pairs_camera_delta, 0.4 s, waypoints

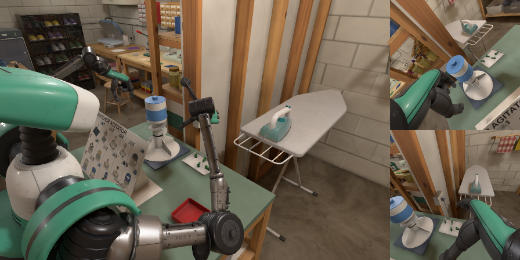R 3 -34 872, -44 40 80, 74 -34 58, 96, tips 15 -23 117, 21 117 118, 4 117 119, -13 118 115, -28 115 95. L -321 -147 1041, 0 87 50, -82 28 -50, 28, tips 15 -17 124, 15 -76 125, 6 -44 74, -10 -41 66, -21 -40 60. Base. Camera 738, 0 -87 -50

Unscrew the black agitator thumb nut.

R: position x=-66 y=-48 z=+87 rotation rx=+9.8 ry=-3.6 rz=+8.0 thumb thumb_x=+0 thumb_y=+1 thumb_z=+0 index index_x=+0 index_y=+0 index_z=+0 middle middle_x=+0 middle_y=+0 middle_z=+0 little little_x=+0 little_y=+0 little_z=+0 | L: position x=-33 y=-13 z=+36 rotation rx=+0.0 ry=+0.9 rz=+0.5 grip=+1 thumb thumb_x=+0 thumb_y=+0 thumb_z=+0 index index_x=+0 index_y=+0 index_z=+0 middle middle_x=+0 middle_y=+0 middle_z=+1 ring ring_x=+0 ring_y=+0 ring_z=+0 little little_x=+0 little_y=+0 little_z=+0 | base forward=+0 left=+0 turn_left=+0.0
